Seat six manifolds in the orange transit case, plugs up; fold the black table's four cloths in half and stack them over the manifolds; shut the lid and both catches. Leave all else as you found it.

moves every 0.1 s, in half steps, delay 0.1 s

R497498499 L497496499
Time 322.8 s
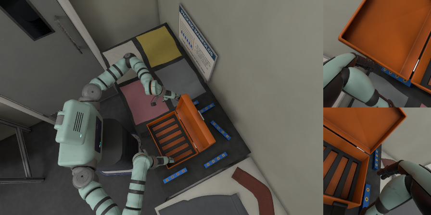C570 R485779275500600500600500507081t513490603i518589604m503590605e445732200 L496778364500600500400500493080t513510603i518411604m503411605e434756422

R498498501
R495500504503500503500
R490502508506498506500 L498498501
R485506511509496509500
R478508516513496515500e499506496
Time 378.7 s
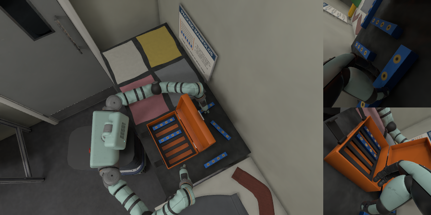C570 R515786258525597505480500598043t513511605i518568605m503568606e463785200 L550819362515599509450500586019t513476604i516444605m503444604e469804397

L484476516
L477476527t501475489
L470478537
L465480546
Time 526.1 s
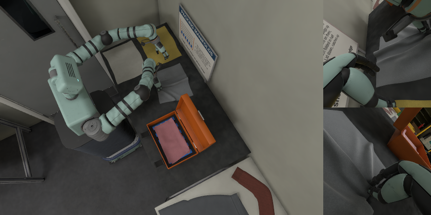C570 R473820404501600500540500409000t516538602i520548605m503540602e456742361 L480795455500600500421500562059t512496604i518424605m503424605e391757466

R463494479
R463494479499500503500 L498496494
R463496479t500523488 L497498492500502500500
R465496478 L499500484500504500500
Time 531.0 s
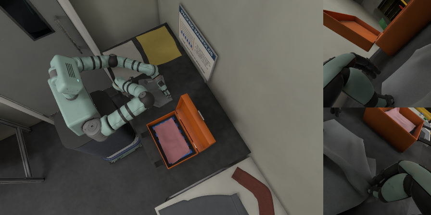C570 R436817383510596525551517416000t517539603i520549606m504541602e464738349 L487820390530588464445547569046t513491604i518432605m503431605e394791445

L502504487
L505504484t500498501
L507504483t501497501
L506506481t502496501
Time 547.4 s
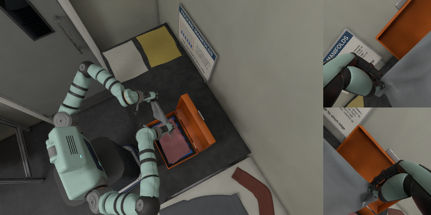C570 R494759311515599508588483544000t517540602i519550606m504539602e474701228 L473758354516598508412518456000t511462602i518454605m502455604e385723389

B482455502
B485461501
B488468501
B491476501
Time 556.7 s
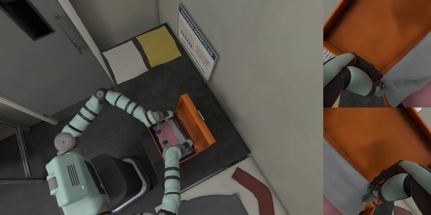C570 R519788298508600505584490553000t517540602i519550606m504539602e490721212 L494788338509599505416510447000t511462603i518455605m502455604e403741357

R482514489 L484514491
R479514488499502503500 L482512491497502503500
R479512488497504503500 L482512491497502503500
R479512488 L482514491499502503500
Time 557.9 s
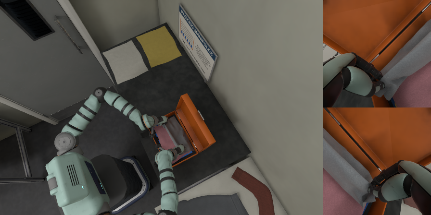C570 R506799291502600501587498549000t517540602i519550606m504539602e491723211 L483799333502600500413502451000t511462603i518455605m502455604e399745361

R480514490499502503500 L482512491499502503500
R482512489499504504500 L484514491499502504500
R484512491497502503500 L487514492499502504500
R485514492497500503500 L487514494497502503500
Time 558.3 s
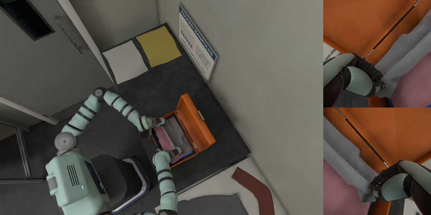C570 R502802289500600500588500547000t517540602i519550606m504539602e491723212 L480802331500600500412499452000t511462603i518455605m502455604e397746361

R485514492499502504500 L487512494497502503500
R487514494499502504500 L489512493499502504500
R487512494497500503500 L490512495499502504500
R487512494497500503500 L490512495
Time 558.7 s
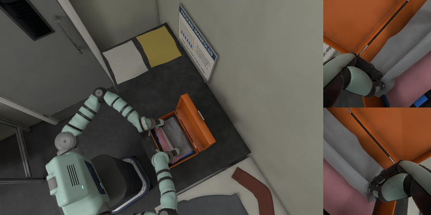C570 R500806288497600498588504547000t517540602i519550606m504539602e492725212 L478806330497600498411496454000t511462603i518455605m502455604e397748362

R490508495499502503500 L490510495499500503500
R492504496 L492506496
hold
R499498496
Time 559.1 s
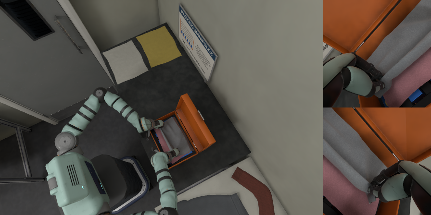C570 R498808287495600498589505546000t517540602i519550606m504539602e492726213 L476808329495600497411495454000t511462603i518455605m502455604e397749362

R499498496
hold
hold
hold
R492506496 L492504496500502500500
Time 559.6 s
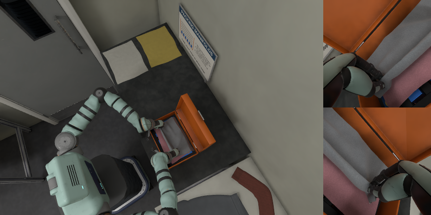C570 R498808287495600498589505546000t517540602i519550606m504539602e492726213 L476808329495600497411495454000t511462603i518455605m502455604e397749362

R487512494 L489510491t505477488
R490508495t498512493i498485493m500503501 L491506492t503486493i499511494m502502498
Rt496493500i499499498m499513503 Lt502505500i499496499m501492501
Rt496479502i500509499m499520504 L497498499t501518502i499486500m501487501
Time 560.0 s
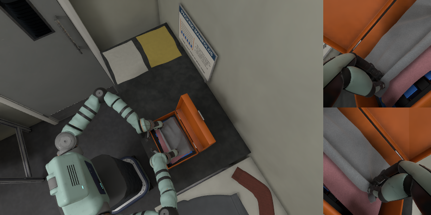C570 R496810286495600497589505546000t517540602i518551606m504540602e492727213 L475810328495600498411495455000t512462602i519454605m503454604e396750362

Rt496476503i500510500m500520504 Lt501521502i499485500m500486501
Rt497480502i500510500m500514501 Lt500518502i500487501
Rt499492500i500504500m500505500 Lt500508500i500495500m500496500
Lt500502500
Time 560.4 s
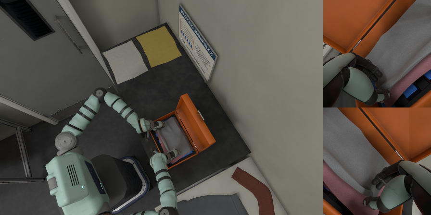C570 R496810286495600497589505546030t513518605i518560605m503561605e492727213 L475810328495600497411494455030t513482604i518439605m503439605e396750362

Rt500501500m500499500
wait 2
R497496499 L497494499
R497492499 L497492499
R499488498 L499488498
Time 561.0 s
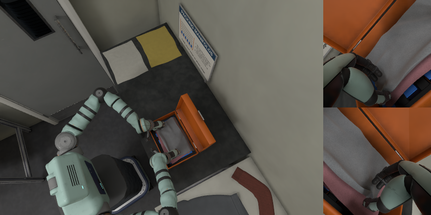C570 R496810286495600497589505546030t513518604i518561605m503561605e492727213 L475810328495600497411494455031t513482604i518439605m503439605e396750362

R499484498 L499484498
R497480499 L497480499
R497478499t500499500i500501500m500501500 L498476501m500499500
R499474498 L496474501
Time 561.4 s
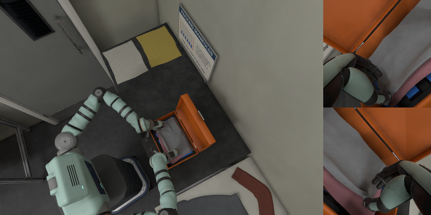C570 R497807286495600497589505546030t513518604i518561605m503561605e492725213 L475807328495600498411495455031t513482604i518439605m503439605e396748362

R499470496t500497500i500502500m500503500 L495470504t500502500i500498500m500498500
R500466494i500502500m500502500 L492466507499500498500m500498500
R501462491501500497500i500502500m500502500 L490462508501500497500t500503500i500497500m500497500
R503458489t500497500i500503500m500503500 L487458511t500504500i500497500m500497500
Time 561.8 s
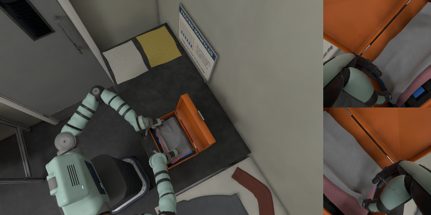C570 R497801286496600498589505546034t513516604i518563605m503563605e491722210 L474800330496600497411495455034t513484604i518437605m503437605e394745363

R502456487 L485456511501500497500t500503500
R502456487501500497500t500495500i500504500m500504500 L485456513t500505500i500496500m500496500
R504456488t500498500i500502500m500502500 L485456513t500502500i500497500m500498500
R504456488t500495500i500505500m500505500 L487456513502500499500t500505500i500495500m500495500
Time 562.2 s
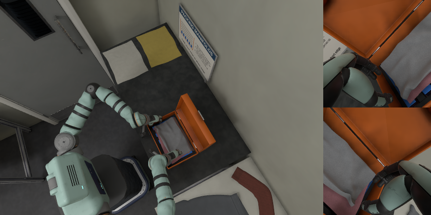C570 R498791283497600499589503546042t512512605i518566605m503567605e490717205 L471791333498600498411497455042t512488604i518434605m503433605e390740365

R503456489501500497500t500498500i500502500m500502500 L485456513501500497500t500502500i500498500m500498500
R503456489t500494500i500506500m500506500 L485456511501500497500t500506500i500495500m500495500
R503456489t500498500i500502500m500502500 L485456511t500502500i500498500m500498500
R503462489501500497500t500495500i500505500m500505500 L487462511502500499500t500505500i500495500m500495500
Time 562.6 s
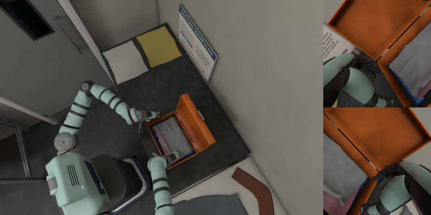C570 R499782281499600500589502546050t512508605i518571605m503571605e488712200 L468782336499600499411499455050t512492604i518429605m503429605e385735366

R501470491t500497500i500502500m500502500 L490468508t500502500i500498500m500498500
R500476494t500496500i500504500m500503500 L494476506t500504500i500496500m500496500
R501484496m500502500 L495484504i500498500
hold
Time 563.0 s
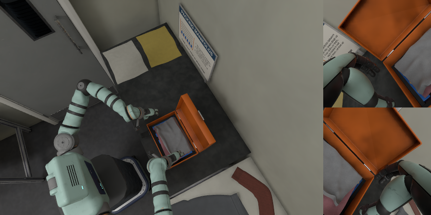C570 R500776279500600500589500546058t512504605i518575605m503574605e486710197 L467776338499600500411499455058t512496604i518425605m503425605e382732366

L497496499499500498500
hold
hold
hold
R496498499501502502500
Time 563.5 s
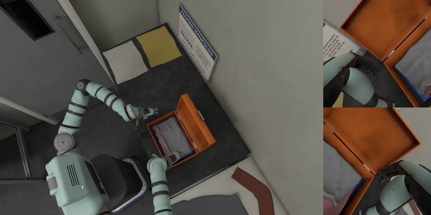C570 R500776279500600500589500546060t512503605i518576605m503575605e486709197 L466776338500600499411500455060t512497604i518425605m503424605e381732367

R488500502504504507500
R480504504508506516500e502502499
R470508506511508526500e502504499
R460508511516512535500e505510496
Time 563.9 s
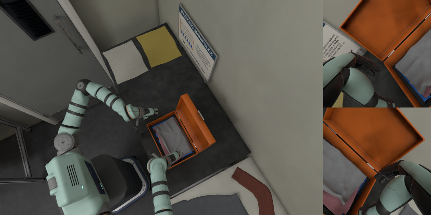C570 R496777280491599504590507543060t512503605i518576605m503575605e486710197 L467776338500600499411500455060t512497604i518425605m503424605e381732367

R451506517521518544500e509516495 Le503494497
R442500522524524553500e510518492
R436492523527528563500e509520491
R434482529530534570500e509520489
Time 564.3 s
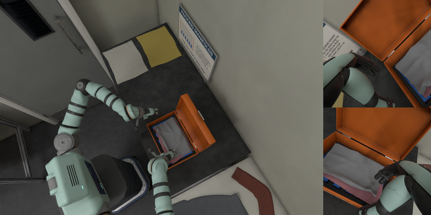C570 R484778285459588524589533532060t512503605i518576605m503576605e487712195 L467776338500600499411500455060t512497604i518425605m503424605e381731366

R436468534530540578500e511524488
R444450540531546587500e512526485
R457436542530552595500e511526484
R473424541528558602500e510528486
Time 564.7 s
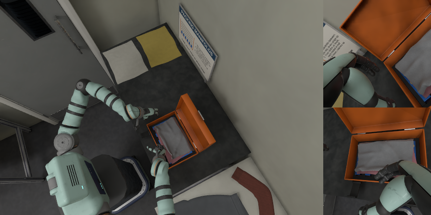C570 R470769295431543558563575519060t512503605i518576605m503576605e489716192 L467776338500600499411500455060t512497604i518425605m503424605e381731366

R496414539525564607500e511532482
R524410534525568612500e509532478
R551416527522570617500e509532478
R577428514518572623500
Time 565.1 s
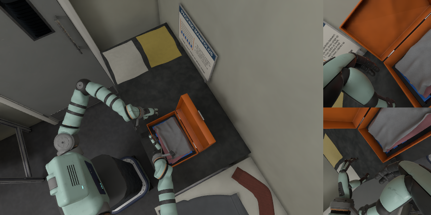C570 R473749304461480590496598520060t512503605i518576605m503576605e491721188 L467776338500600499411500455060t512497604i518425605m503424605e381731366

R594446502514574624500
R606470488512574625500
R609494474510572625500
R607518460508570624500e503530478
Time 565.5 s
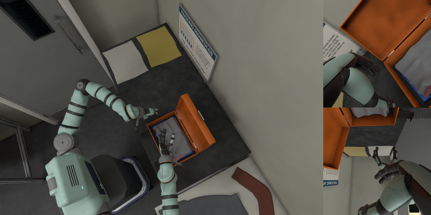C570 R497740304541472587436559549060t512503605i518576605m503576605e492726183 L466776338500600499411500455060t512497604i518425605m503424605e381731366

R597538451506570620500e503532478
R580554442503568615500e501528478
R559560436501566609500e498522482
R541560434501564603500e496514482
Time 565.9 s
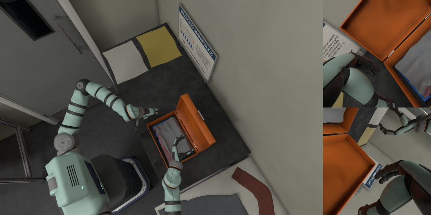C570 R518751292580529552446497584060t512503605i518576605m503576605e492732177 L467776338500600499411500455060t512497604i518425605m503424605e381731366

R525558435499562597500e495508485
R507550439496558590500e498508488
R493542441495552580500e500510487
R482534447494546570500e499506490
